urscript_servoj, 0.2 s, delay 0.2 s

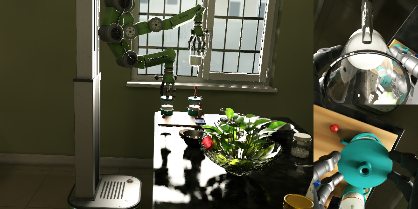R joints -38 -15 39 73 139 120 67, 371 31 887, 0 1 -100, -34 94 0, 70, tips 19 -44 147, 18 42 146, -18 42 146, -18 -45 146. L joints 11 10 84 21 115 154 -136, 561 294 1161, 0 0 -100, 50 -87 0, 65, tips 19 42 146, 18 -39 146, -18 -40 146, -18 43 146. Torso joints 848. Base. Camera 282 -2035 1354, 1 97 -24, 100 0 4
servoj([-0.6661, -0.2626, 0.6880, 1.2820, 2.4269, 2.0989, 1.1693]) # right
rq_move(113) # right
set_thumb([0.019, -0.044, 0.147]) # right
set_index([0.018, 0.042, 0.146]) # right
set_middle([-0.018, 0.042, 0.146]) # right
set_ring([-0.018, -0.045, 0.146]) # right
servoj([0.1963, 0.1808, 1.4670, 0.3619, 2.0125, 2.6791, -2.3757]) # left
rq_move(123) # left
set_thumb([0.019, 0.042, 0.146]) # left
set_index([0.018, -0.039, 0.146]) # left
set_middle([-0.018, -0.040, 0.146]) # left
set_ring([-0.018, 0.043, 0.146]) # left
set_torso([0.848])
set_base([0.000, 0.000, 0.0000])

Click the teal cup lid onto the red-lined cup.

servoj([-0.6685, -0.2645, 0.6846, 1.2842, 2.4287, 2.0928, 1.1746]) # right
rq_move(143) # right
set_thumb([0.018, -0.023, 0.144]) # right
set_index([0.018, 0.006, 0.138]) # right
set_middle([-0.018, 0.007, 0.138]) # right
set_ring([-0.018, -0.005, 0.136]) # right
servoj([0.1960, 0.1804, 1.4754, 0.3572, 2.0087, 2.6835, -2.3793]) # left
rq_move(153) # left
set_thumb([0.018, 0.010, 0.138]) # left
set_index([0.019, 0.008, 0.129]) # left
set_middle([-0.017, 0.007, 0.129]) # left
set_ring([-0.017, -0.006, 0.129]) # left
set_base([0.000, 0.000, -0.0005])
